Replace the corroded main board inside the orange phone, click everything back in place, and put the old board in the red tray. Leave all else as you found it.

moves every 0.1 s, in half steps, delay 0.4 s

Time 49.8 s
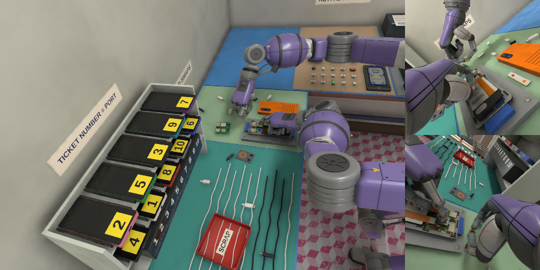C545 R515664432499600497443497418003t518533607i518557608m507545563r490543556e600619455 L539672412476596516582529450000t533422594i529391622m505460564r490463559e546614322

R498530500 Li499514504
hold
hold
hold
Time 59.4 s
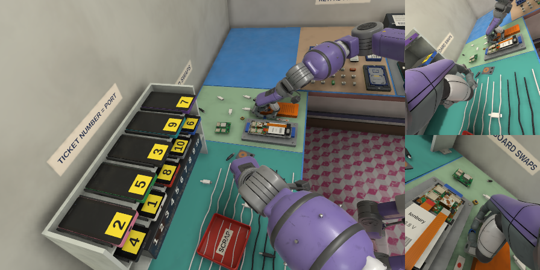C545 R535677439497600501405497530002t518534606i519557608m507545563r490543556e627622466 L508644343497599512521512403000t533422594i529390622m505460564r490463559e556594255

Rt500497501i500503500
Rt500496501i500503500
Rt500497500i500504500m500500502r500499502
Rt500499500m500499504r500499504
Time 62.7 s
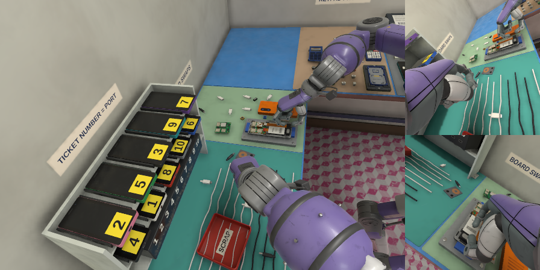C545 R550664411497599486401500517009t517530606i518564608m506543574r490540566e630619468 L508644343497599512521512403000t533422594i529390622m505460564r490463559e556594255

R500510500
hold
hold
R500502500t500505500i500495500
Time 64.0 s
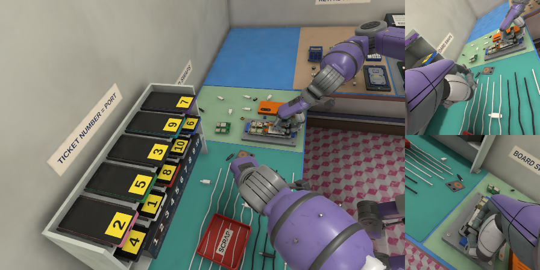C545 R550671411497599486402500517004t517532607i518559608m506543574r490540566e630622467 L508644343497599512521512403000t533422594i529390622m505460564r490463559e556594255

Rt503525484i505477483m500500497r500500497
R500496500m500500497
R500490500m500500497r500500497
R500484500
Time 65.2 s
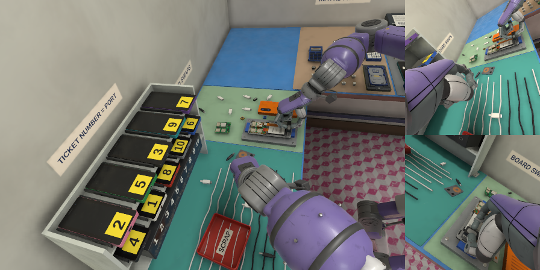C545 R550665410497599486402500518002t518533608i518558609m506544564r490542557e629620467 L508644343497599512521512403000t533422594i529390622m505460564r490463559e556594255

R479504404500508500500t502523484i505479484m500501500r500501500e403534436
R483522428500506500500t503525482i506477482e433532446
R490540456500504500500e468530465
R497552481
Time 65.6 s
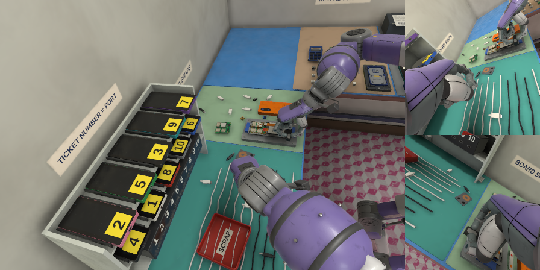C545 R547663396497599486402500522003t518533607i518558608m506544563r490542556e616624462 L508644343497599512521512403000t533422594i529390622m505460564r490463559e556594255

R500556494 L500500500
R500544500
R500526500
R500510502
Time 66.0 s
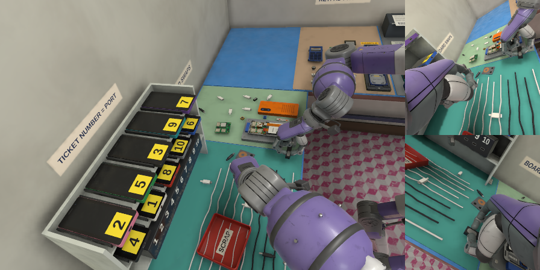C545 R544669383497599486403501526003t518533608i518558608m506545563r490543556e602631452 L508644343497599512521512403000t533422594i529390622m505460564r490463559e556594255

hold
R500504500
hold
Rt501520487i504481487
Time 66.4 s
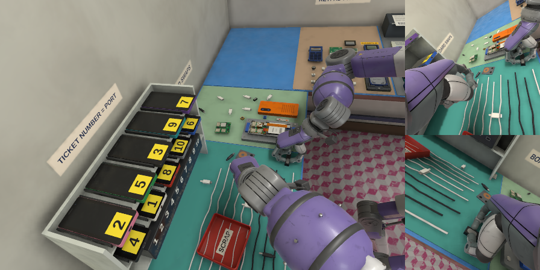C545 R543676382497599486403500526003t518533607i518558608m506545563r490543556e603635450 L508644343497599512521512403000t533422594i529390622m505460564r490463559e556594255

R500502500t500507496i501493496
R500500500t500499500i500501500
Rt500498500
R500498500t500497500i500502500
R500488500t500497500i499503500
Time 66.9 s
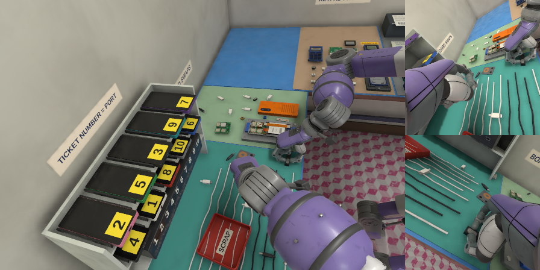C545 R543676382496599486403500526003t518533607i518558608m506545563r490543556e603635450 L508644343497599512521512403000t533422594i529390622m505460564r490463559e556594255

R500474500t500495500i499507500m500499502r500499501
R500456502t500497500m500499505r500498505
R501444504502496500500i500503499m500500506r500497507e491470510
R503452513501482502500t500501499m500500506r500498506e509462523
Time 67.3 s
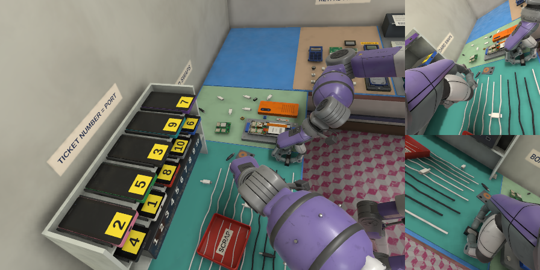C545 R544676382497599486403500526006t518532607i518559609m506545563r490543556e603635450 L508644343497599512521512403000t533422594i529390622m505460564r490463559e556594255

R506468526503466503500m500500505r500499505
R508486541503448503500m500499504
R512496550505434503500m500499503
R512498557505428503500
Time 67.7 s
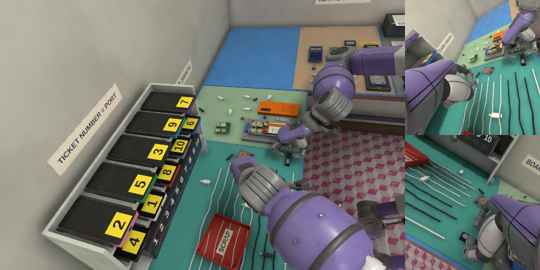C545 R544668383496599486403500525012t518527607i517565608m506544568r490541561e602632451 L508644343497599512521512403000t533422594i529390622m505460564r490463559e556594255

R512500559505426503500
R510500558505426505500
R512500559505426505500
R512500559505426505500
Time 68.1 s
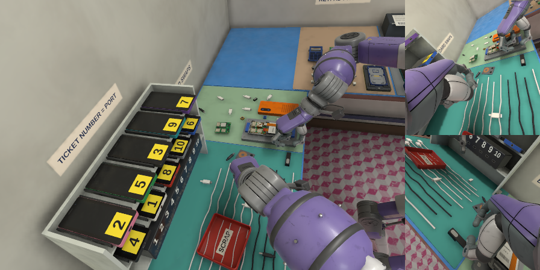C545 R545664390499599489400498491011t518528606i518565608m506544573r490540565e613624461 L508644343497599512521512403000t533422594i529390622m505460564r490463559e556594255

R513500555505426505500
R512500550505428505500
R511500546503438505500
R508500533503454503500e486496497
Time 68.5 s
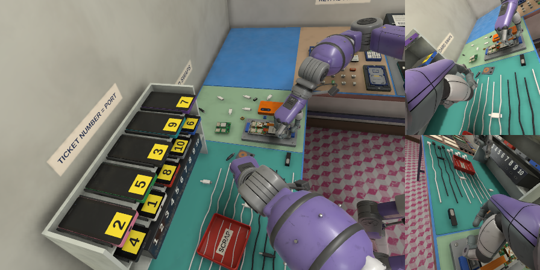C545 R548664403501600493419496442011t518529606i518565608m506543574r490540566e625617467 L508644343497599512521512403000t533422594i529390622m505460564r490463559e556594255

R505500522504468501500
hold
R501502502
R502500500500498500500
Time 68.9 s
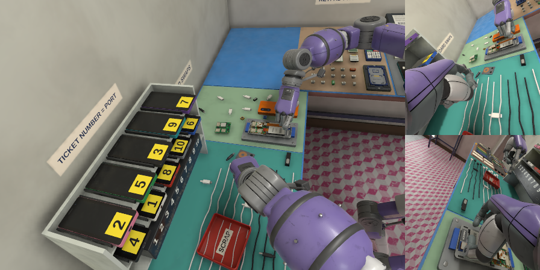C545 R550664414499600496456496410011t518529606i518565608m506543574r490540566e626617467 L508644343497599512521512403000t533422594i529390622m505460564r490463559e556594255

hold
hold
R498514500
R498526500
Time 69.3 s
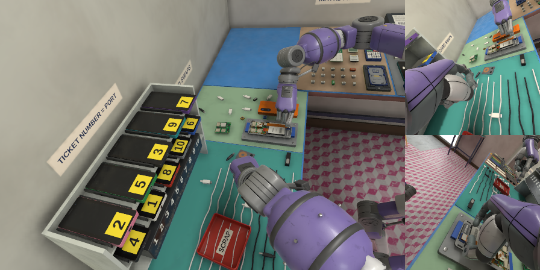C545 R551664417499600497469497405011t518529606i518565608m506543574r490540566e624616467 L508644343497599512521512403000t533422594i529390622m505460564r490463559e556594255

R500532500
R500528500
R500524498
R500518498
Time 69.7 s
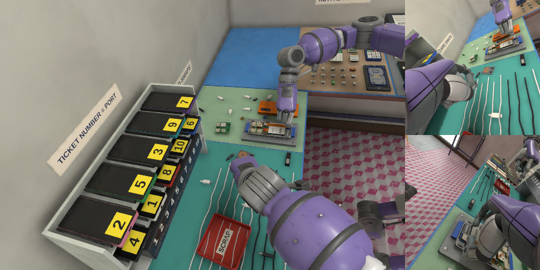C545 R551664417499600497470497405011t518529606i518565608m506543574r490540566e624617467 L508644343497599512521512403000t533422594i529390622m505460564r490463559e556594255

hold
hold
hold
R500502500t499505500i500495500
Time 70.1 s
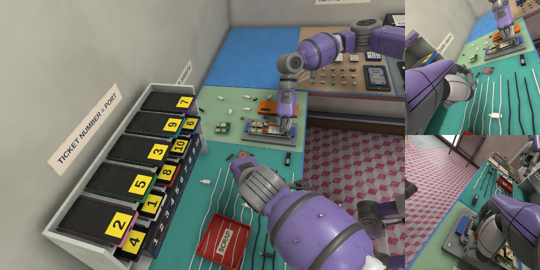C545 R551670416499600497470497405011t518529606i518565608m506543574r490540566e624619466 L508644343497599512521512403000t533422594i529390622m505460564r490463559e556594255

hold
Rt500504500i501495500
Ri500495500
Rt500497500i500495500
Rt500496500i500497500
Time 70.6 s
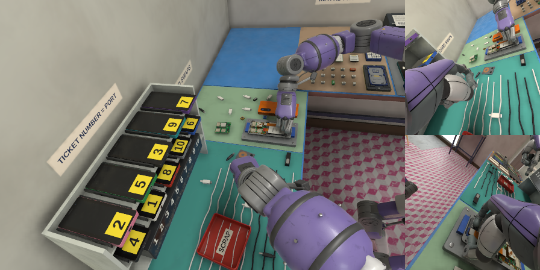C545 R551672416499600497470497405009t518530606i518564608m506543574r490540566e624619466 L508644343497599512521512403000t533422594i529390622m505460564r490463559e556594255

Rt500501499i500498498
Rt501504499i501498498m500500498r500501498
Rt501505499i501497498m500500497r500500497
Rt501504498i501496498m500500497r500500497
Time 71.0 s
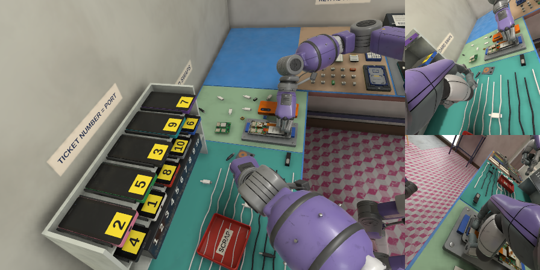C545 R551672416499600497470497405003t517532606i518558608m506543574r490540566e624619466 L508644343497599512521512403000t533422594i529390622m505460564r490463559e556594255

Rt500505498i501495498m500500497r500500497
R500494500t500505498i501494497m500500497r500500497
R500488500t500506498i501493497m500500497r500500497
R500484500t500507497i501492496m500500497r500501497
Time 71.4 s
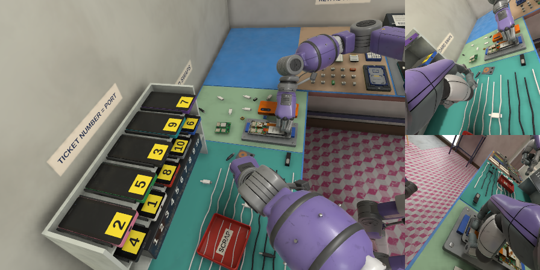C545 R551672416499600497470497405002t518533606i519557607m506543572r490541564e624619466 L508644343497599512521512403000t533422594i529390622m505460564r490463559e556594255

R500482500t500508496i501491495m500500497
R500480500m500500497r500501498
R501476502r500501498
R507480514i502491496m500501498
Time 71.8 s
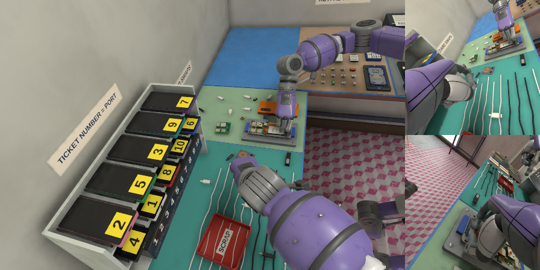C545 R551671416499600497470497405002t518533606i519557608m506543568r490540560e624619466 L508644343498599512521512403000t533422594i529390622m505460564r490463559e556594255

R514486533
R524494560
R537500584
R544500602
